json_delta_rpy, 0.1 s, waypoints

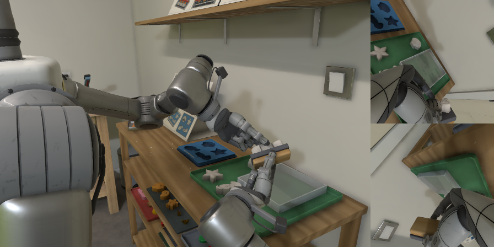R 538 -175 188, 76 26 59, 50 34 -79, 19, tips 15 28 133, 15 77 135, 7 49 68, -11 46 61. L 552 -134 217, 36 -84 -39, -57 -54 62, 16, tips 15 -28 134, 16 -71 135, 7 -48 68, -11 -47 60. Base. Camera 55 -554 480, 51 80 -31, 83 -55 -4

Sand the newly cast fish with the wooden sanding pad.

{"right": {"position": {"x": 0.6, "y": 0.2, "z": 1.0}, "rotation": {"roll": 0.1, "pitch": -0.1, "yaw": 0.0}, "grip": 0.05, "thumb": {"thumb_x": 10.0, "thumb_y": 32.9, "thumb_z": -12.0}, "index": {"index_x": 5.0, "index_y": -31.2, "index_z": -10.1}, "middle": {"middle_x": 0.0, "middle_y": 0.2, "middle_z": 0.8}, "ring": {"ring_x": 0.0, "ring_y": -0.1, "ring_z": 0.3}}, "left": {"position": {"x": -22.5, "y": 11.7, "z": -10.2}, "rotation": {"roll": 1.3, "pitch": -0.7, "yaw": 0.5}, "grip": 0.00, "thumb": {"thumb_x": -3.0, "thumb_y": -29.0, "thumb_z": -10.0}, "index": {"index_x": 6.4, "index_y": 33.4, "index_z": -15.7}, "middle": {"middle_x": 0.0, "middle_y": -0.1, "middle_z": 0.0}, "ring": {"ring_x": 0.0, "ring_y": -0.1, "ring_z": 0.1}}, "base": {"forward": -0.4, "left": 0.3, "turn_left": 0.0}}
